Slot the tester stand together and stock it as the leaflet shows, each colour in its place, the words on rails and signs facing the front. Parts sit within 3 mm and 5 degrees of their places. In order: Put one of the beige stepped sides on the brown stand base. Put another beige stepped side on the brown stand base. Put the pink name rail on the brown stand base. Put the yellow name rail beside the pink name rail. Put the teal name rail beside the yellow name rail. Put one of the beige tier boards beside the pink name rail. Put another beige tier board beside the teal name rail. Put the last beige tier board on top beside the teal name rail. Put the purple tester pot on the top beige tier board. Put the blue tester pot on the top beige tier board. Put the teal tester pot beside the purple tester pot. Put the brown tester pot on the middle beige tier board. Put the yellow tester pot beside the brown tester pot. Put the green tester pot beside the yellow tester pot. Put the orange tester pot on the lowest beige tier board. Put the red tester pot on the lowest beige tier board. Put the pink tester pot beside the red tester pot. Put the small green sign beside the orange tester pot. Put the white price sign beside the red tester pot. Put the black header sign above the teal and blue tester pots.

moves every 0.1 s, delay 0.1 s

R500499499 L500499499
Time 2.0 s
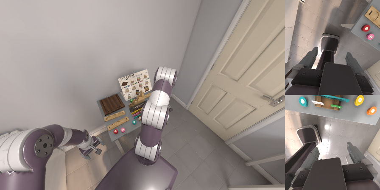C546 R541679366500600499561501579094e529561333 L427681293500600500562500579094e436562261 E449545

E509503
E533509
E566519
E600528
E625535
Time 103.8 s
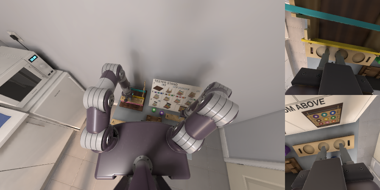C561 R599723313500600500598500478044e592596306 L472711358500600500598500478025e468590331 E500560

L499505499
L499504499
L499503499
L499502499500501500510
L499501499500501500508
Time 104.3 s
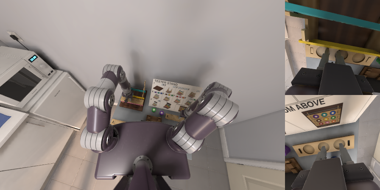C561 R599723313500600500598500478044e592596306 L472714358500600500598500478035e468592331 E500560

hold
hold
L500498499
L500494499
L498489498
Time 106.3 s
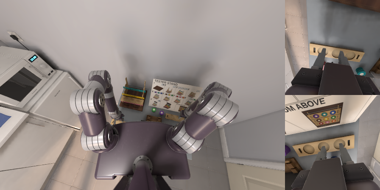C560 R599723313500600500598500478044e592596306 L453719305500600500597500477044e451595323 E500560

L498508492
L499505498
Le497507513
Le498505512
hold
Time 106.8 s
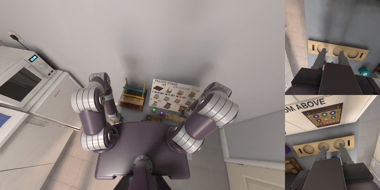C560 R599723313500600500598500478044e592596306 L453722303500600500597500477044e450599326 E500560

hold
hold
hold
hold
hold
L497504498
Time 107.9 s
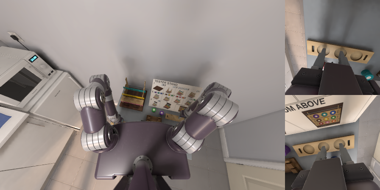C561 R599723313500600500598500478044e592596306 L451728303500600500598500478044e447606326 E500560

L500504499
L500501499
hold
L499499499501500500474
hold
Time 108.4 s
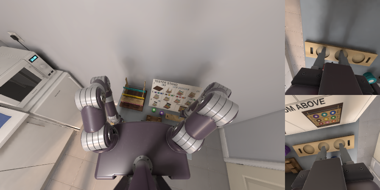C561 R599723313500600500598500478044e592596306 L451730303500600500598500478027e447608326 E500560

hold
hold
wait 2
L500499499500500499490
L500498499
L500497500500500500500
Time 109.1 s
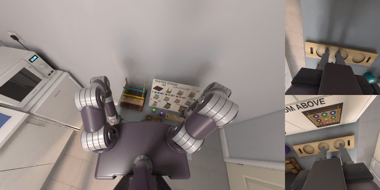C561 R599723313500600500598500478044e592596306 L451729302500600500598500478025e446607326 E500560

L501494504
L503490509
L507485521
L511480533
L515476542
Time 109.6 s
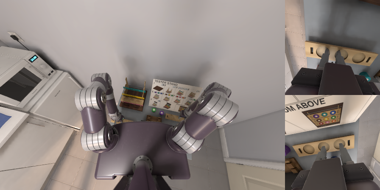C561 R599723313500600500598500478044e592596306 L455722313500600500598500478025e452599328 E500560

L516474546500499500500
L516473547
L516473548
L515473547
L515473547500499500500
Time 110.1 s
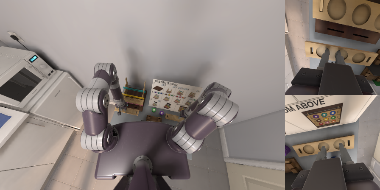C561 R599723313500600500598500478044e592596306 L464708338500600500598500479025e462583328 E500560

L516473547500498500500
L516474548501498500500
L516478547
L516484546500499499500
L514492539
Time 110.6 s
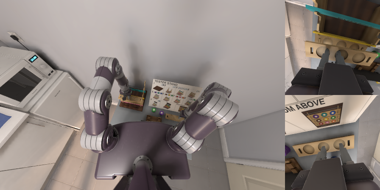C561 R598723313500600500598500478044e592596306 L472698361500600500598500482025e467579329 E500560

L510500530
L505506518501501500500
L502508507
L500505501
hold
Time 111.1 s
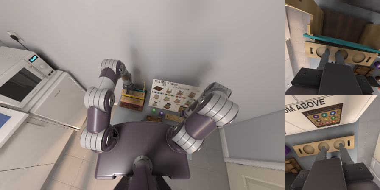C561 R599723313500600500598500478044e592596305 L475700369500600500598500481025e469584332 E500560

L499499499
hold
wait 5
L500499501
L500499503500501500500
L501499503500503500500
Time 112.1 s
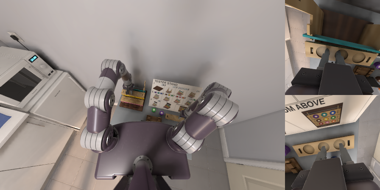C561 R599723313500600500598500478044e592596306 L475700370500600500598500481025e469585332 E500560

L501499503501504500500
L500500501
hold
L499500499
L499501499
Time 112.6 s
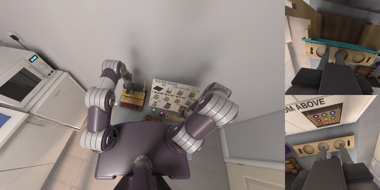C561 R598723313500600500598500478044e592596306 L476700371500600501597500477025e469585332 E500560

L499503499
L499504499
hold
L499500499
hold
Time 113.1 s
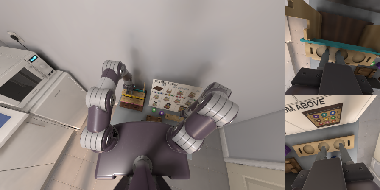C561 R599723313500600500598500478044e592596306 L475702371500600501597500477025e469586333 E500560

hold
R497503498
R495507497500501500500
R495511497 L499501499
R497513498 L499504499
R499512499 L499505499
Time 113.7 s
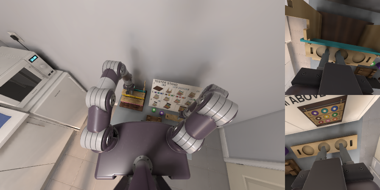C561 R597729312500600500597500477044e591601305 L475703371500600501597500477025e469587333 E500560

R499508499 L500504499
R500503500 L500503499
L499502499
hold
hold
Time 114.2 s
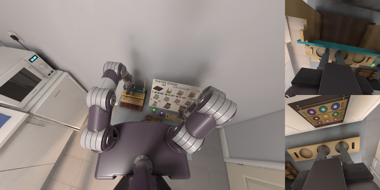C561 R597730312500600500597500477044e591603305 L475704371500600501597500477025e469589333 E500560

R499499499500500500474 L499500499500500500510
L499500499500500500508
hold
hold
L500498499
L499494498
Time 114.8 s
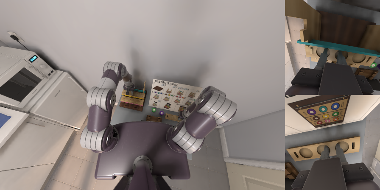C561 R597730312500600500597500477025e591603305 L475705371500600501597500477033e469589333 E500560

R499498499501500500490 L499491497
R499497499 L496491491
R499496499 L494492483
R499491500 L490492471
R497485501 L487491461500500499529
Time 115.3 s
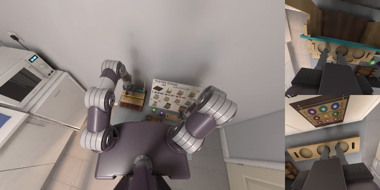C561 R597729312500600501597500477025e591602305 L473701365500600501597500477033e468582330 E500560

R487478506 L485490455
R476472513 L484489453499500500500
R465471520 L485490455
R459472524 L487492461
R456473526500499501500 L489494469
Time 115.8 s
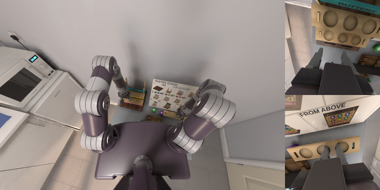C560 R585715321501600501597499477025e579589311 L466696343500600501597500477062e464572323 E500560

R455474526 L492497477
R455475525 L496502485
R455475525 L498505492
R455474525 L499504497
R455474525
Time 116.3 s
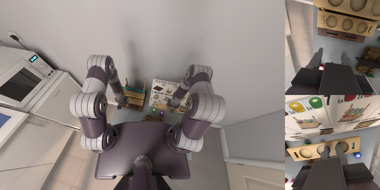C561 R562702335501600501598500478025e560576320 L464697336500600500597500477062e463571322 E500560

R454473526
R455473527500499501500
R455472527
R456473527
R456473527
